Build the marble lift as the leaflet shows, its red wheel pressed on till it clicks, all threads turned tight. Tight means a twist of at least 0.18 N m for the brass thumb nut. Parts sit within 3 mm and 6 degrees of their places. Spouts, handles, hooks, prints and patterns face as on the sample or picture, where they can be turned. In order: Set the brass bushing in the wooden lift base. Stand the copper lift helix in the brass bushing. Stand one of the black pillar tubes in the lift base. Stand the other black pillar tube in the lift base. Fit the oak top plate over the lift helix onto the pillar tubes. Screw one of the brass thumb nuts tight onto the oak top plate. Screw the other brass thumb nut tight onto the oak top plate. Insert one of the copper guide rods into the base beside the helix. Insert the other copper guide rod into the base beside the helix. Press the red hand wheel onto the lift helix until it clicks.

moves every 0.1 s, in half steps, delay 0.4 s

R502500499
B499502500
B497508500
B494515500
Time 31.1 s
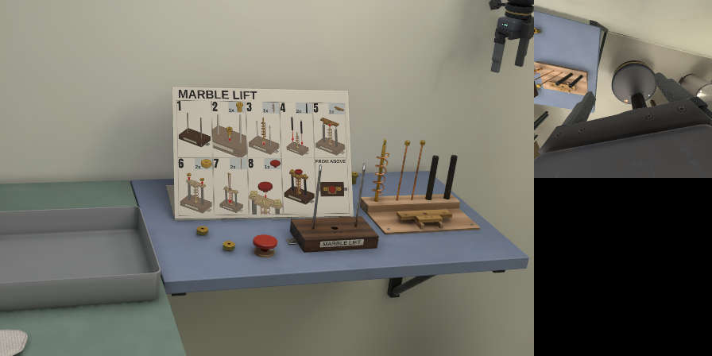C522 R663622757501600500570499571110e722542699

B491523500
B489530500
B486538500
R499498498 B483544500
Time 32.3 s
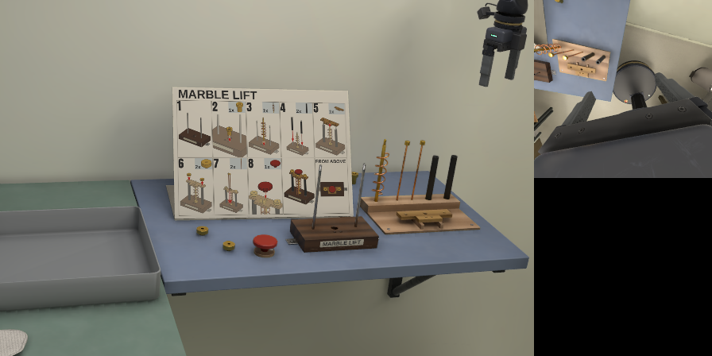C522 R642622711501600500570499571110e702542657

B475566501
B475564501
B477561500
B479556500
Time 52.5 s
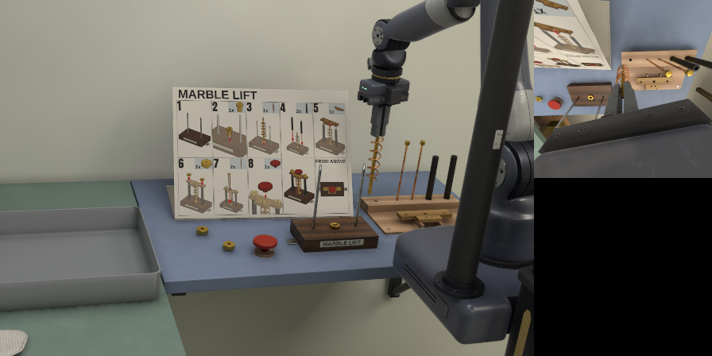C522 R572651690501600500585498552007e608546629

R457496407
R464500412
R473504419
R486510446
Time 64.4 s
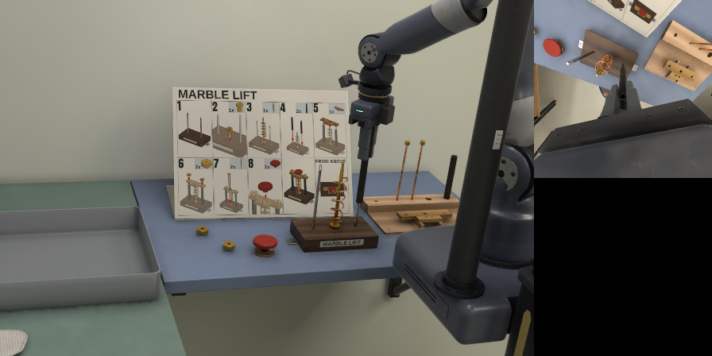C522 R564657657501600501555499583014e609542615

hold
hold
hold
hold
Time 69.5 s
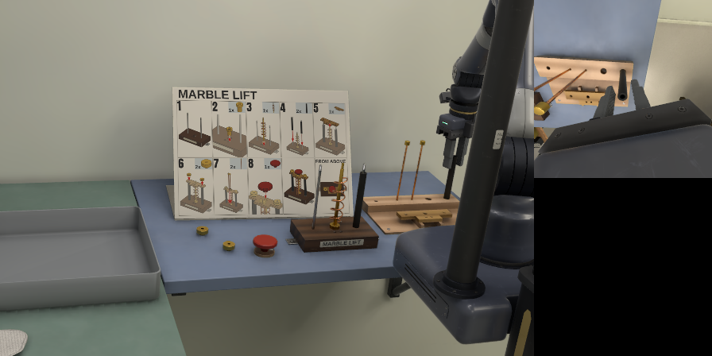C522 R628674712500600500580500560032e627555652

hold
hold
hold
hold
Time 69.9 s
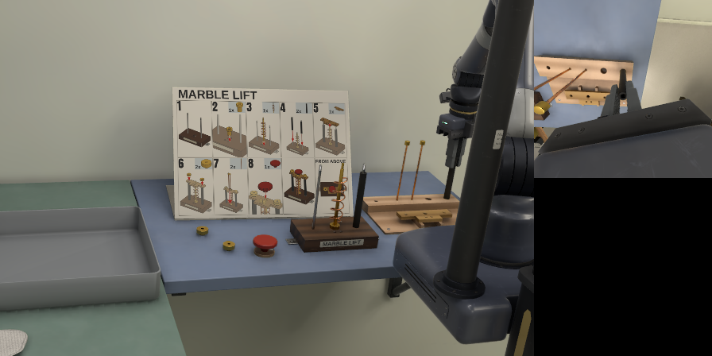C522 R628674711500600500580500560014e627555652

R500480500
R500458500
R498444497
R491440492
R473438476
R452436463
R435440450
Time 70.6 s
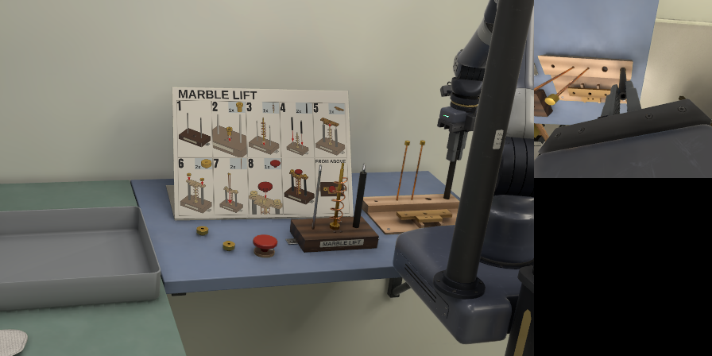C522 R628666711500600500580500560014e626552647

R427448445
R421454441
R420456440
R420460440
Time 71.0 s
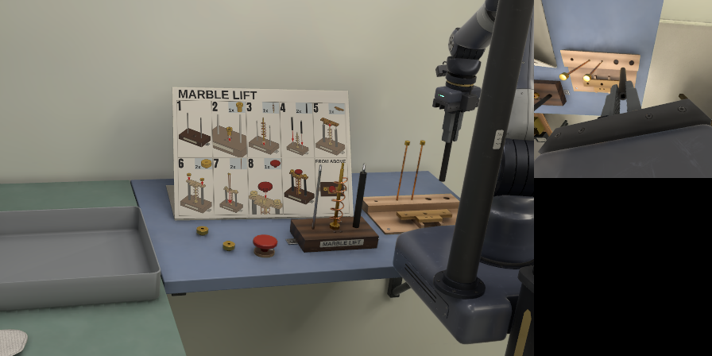C522 R618653705501600500580499560014e623546635

R420464440
R415464440
R417466439
R417468439
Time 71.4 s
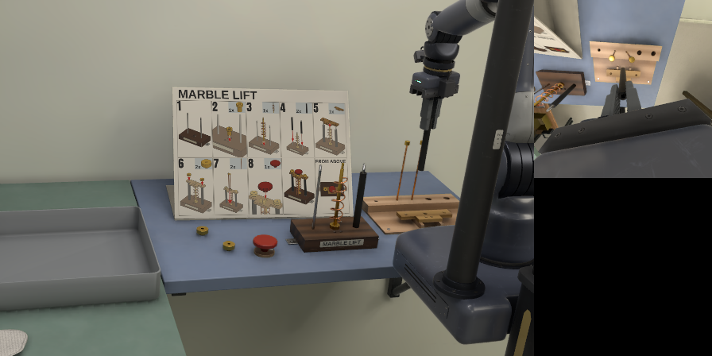C522 R601644692501600500580499560014e620542622

R417466439
R415466440
R415468440
R415470440
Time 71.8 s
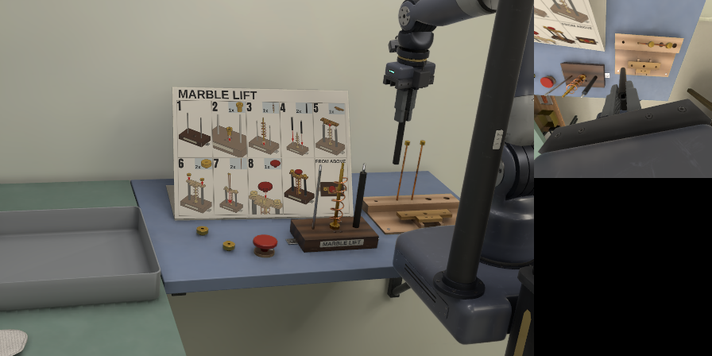C522 R582636679501600501580499560014e619540612

R415472440
R414474438
R415478440
R427488447
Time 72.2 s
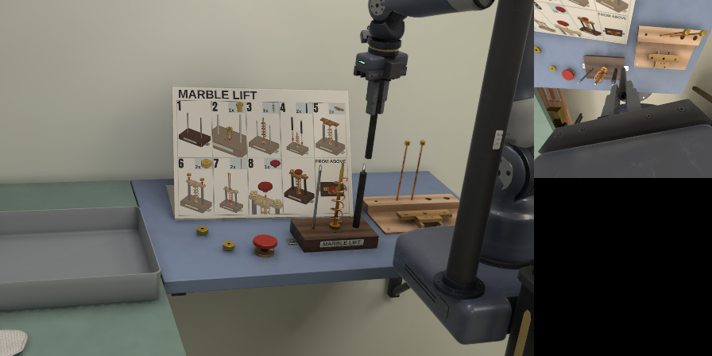C522 R561629665501600501580499560014e617540608

R440498458
R462510473
R484520488
R498516497
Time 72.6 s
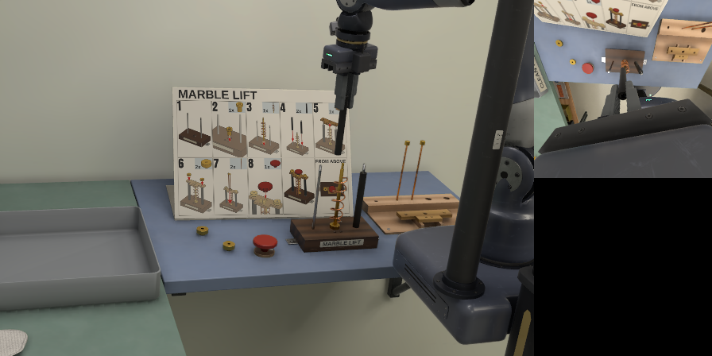C522 R546625654501600501580499560014e613540608

hold
hold
hold
R503500501
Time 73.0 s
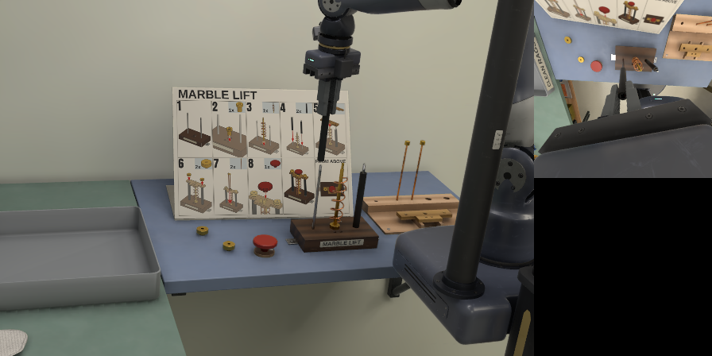C522 R540628650500600501580499559014e609541609

R503506501500502500500
R503510501
R503510501
R503508501
R503510501
R502508499
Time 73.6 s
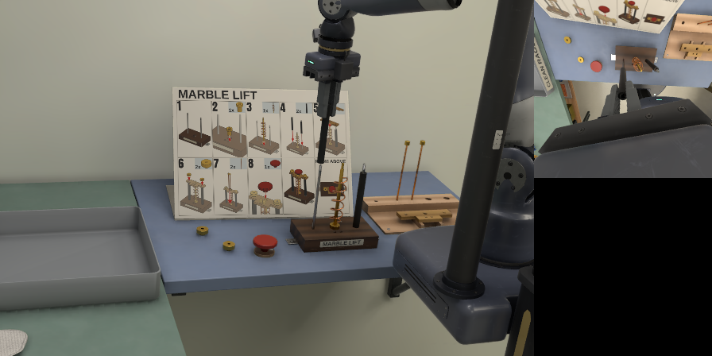C522 R540630650500600501581499559014e609541610

hold
hold
R503498501
hold
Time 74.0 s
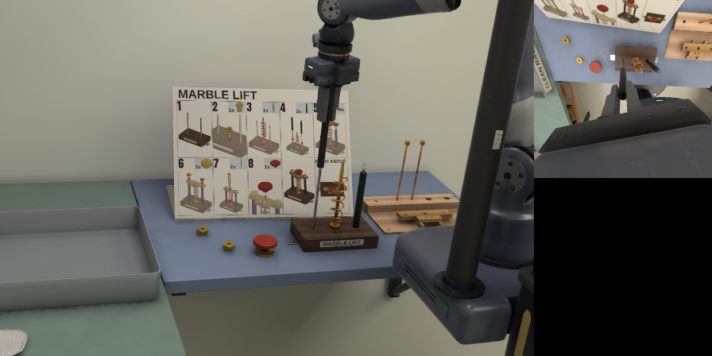C522 R540632650501600501581499559014e608541610

hold
R502524499
R502550499
R503568501
R503576501
R503580501
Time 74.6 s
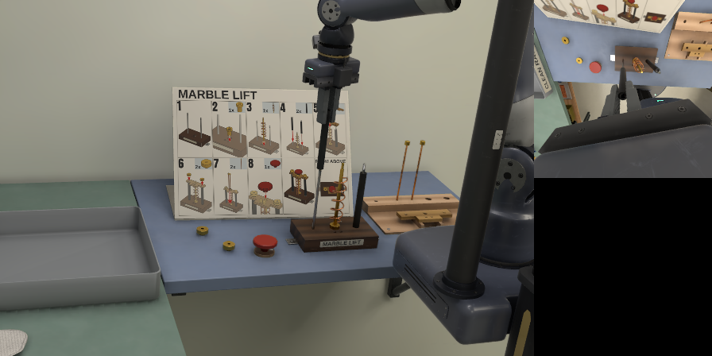C522 R540634650500600501581499559014e607541610

R502580499
R502578499
R502572499
R503554501
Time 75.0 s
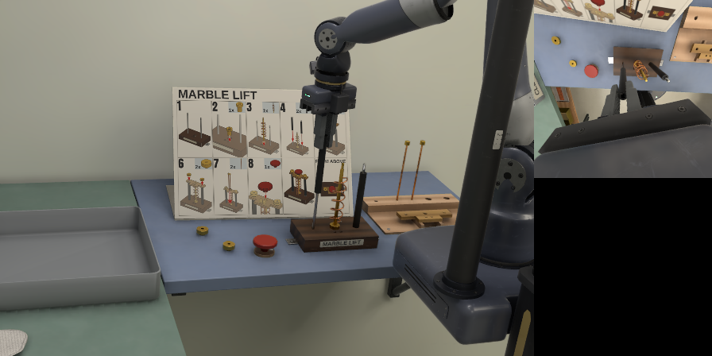C522 R540650650501600500581499559014e601544614

R503534501
R503516501
R502504499
hold
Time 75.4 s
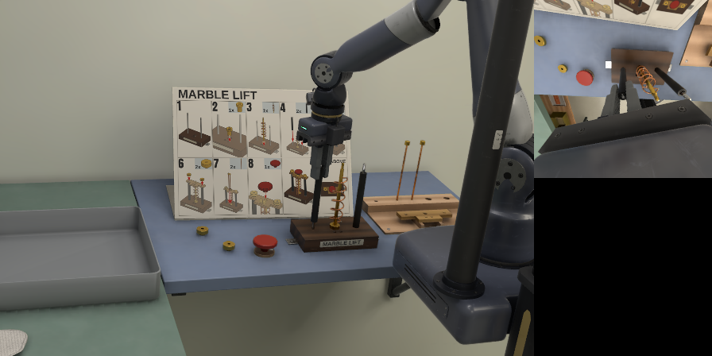C522 R540667650500600500581499559014e592547619

hold
R503500501500500500511
hold
hold
hold
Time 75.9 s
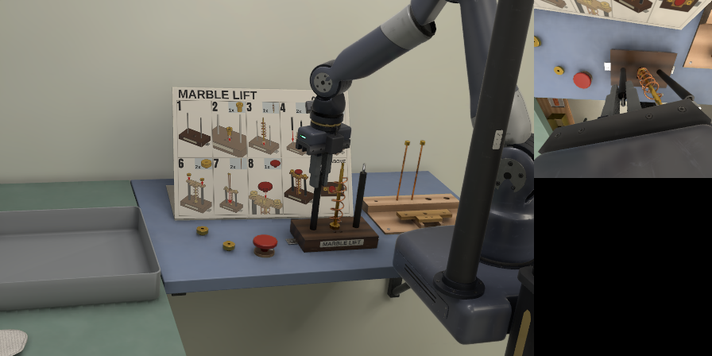C522 R540668650500600501581499559014e591548620

hold
hold
hold
hold
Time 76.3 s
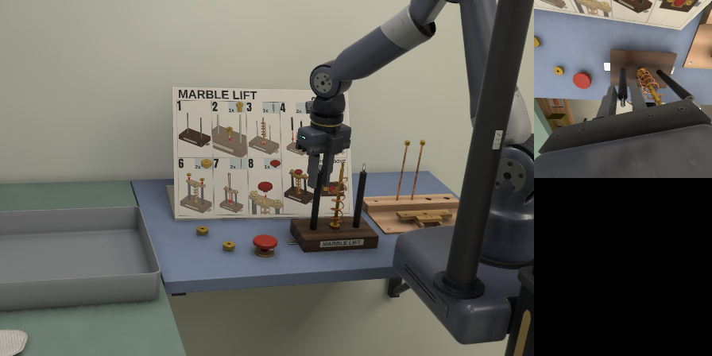C522 R540668650500600501581499559025e591548620

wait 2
R502470499
R502440499500500500540
R504420502500502500540
R508422507500502500540
R522438518500504500534
R539462528500506500500
R561488543500508500500
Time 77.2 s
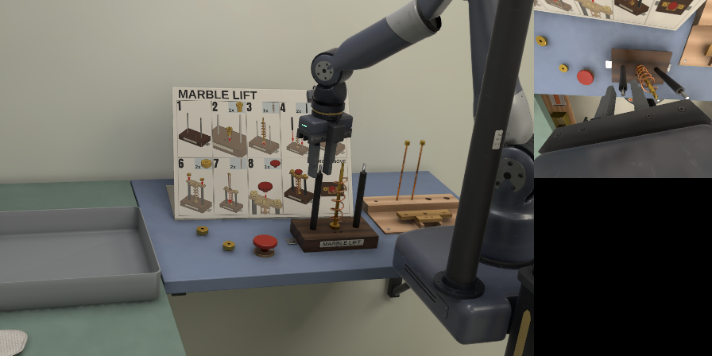C522 R540657650501600501581499559038e597545616

R579508554500510500500
R587526556500512500500
R590538553499512498500
R592544549499512498500
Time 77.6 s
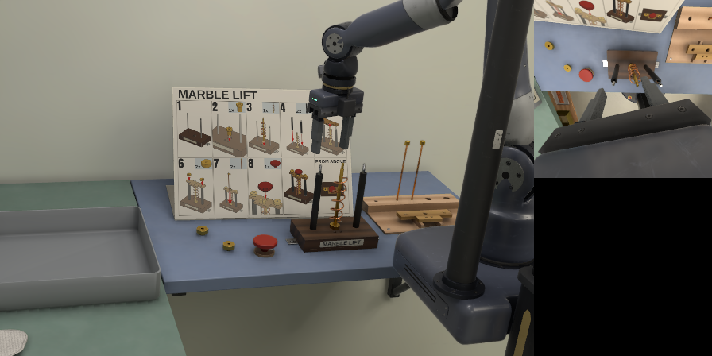C522 R548648656500600501583499555072e605542614

R591548543502512499500
R595552538502512499500
R595554534502512499500
R595554529502512499500
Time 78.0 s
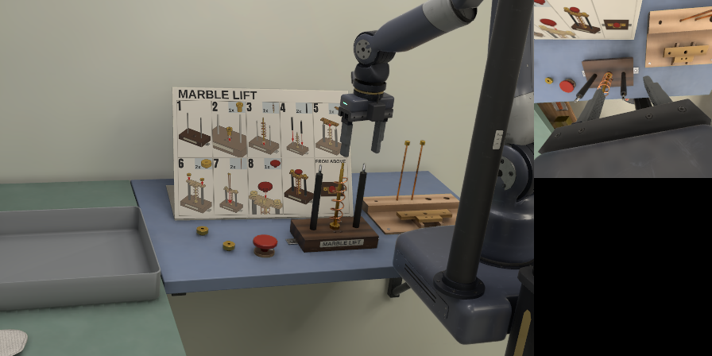C522 R567656668501600499588500548072e609542619

R594554525500510500500
R592558521499510498500
R588562517501512497500
R576572512502512499500
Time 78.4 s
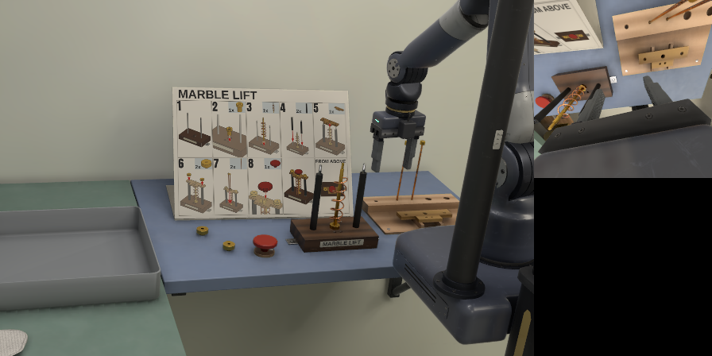C522 R588667675500600500592500540072e612544626

R560578508502510499500
R536572503501508497500
R513554499
R502532499500502500500
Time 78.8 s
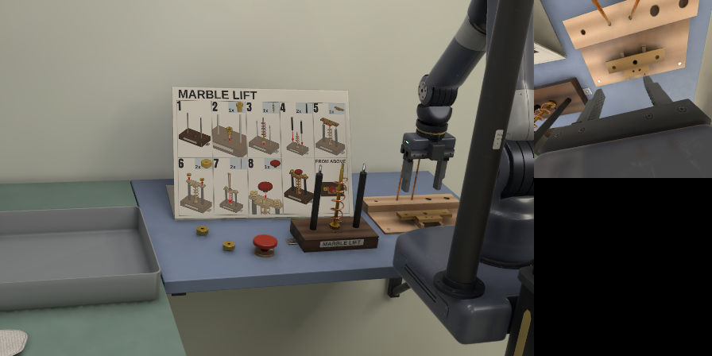C522 R608684679500600499595500531072e616548639

R500510500
hold
hold
R502512499
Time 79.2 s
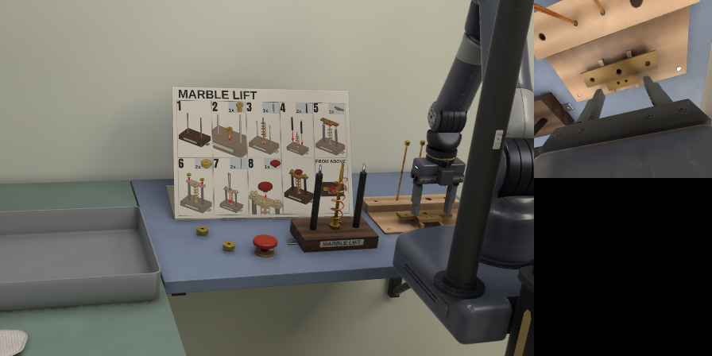C522 R611694679501600499596499528072e616555651

R502524499
R500518500
hold
hold
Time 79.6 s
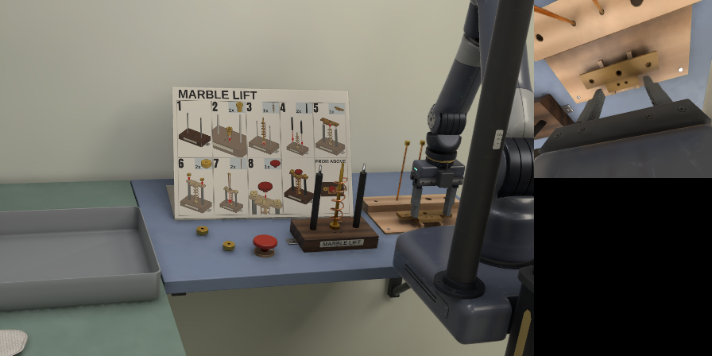C522 R611695679501600499596499528072e616556652

R502500499
R502500499502500499460
R502500499502500499460
R500498500500500500460
R500498500500500500460
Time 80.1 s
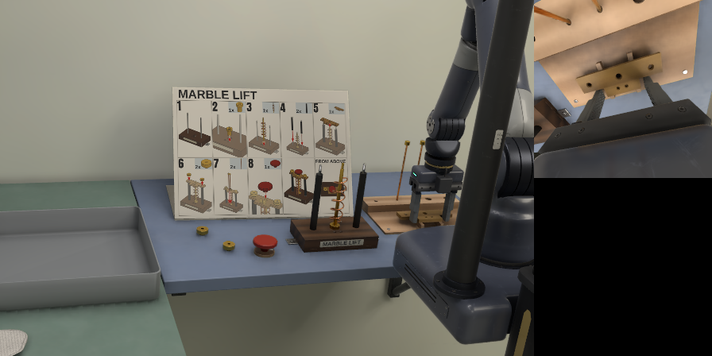C522 R611697679501600499596499528072e615558654

R502500499501500502490
R502500499501498502490
R502500499500500500490
hold
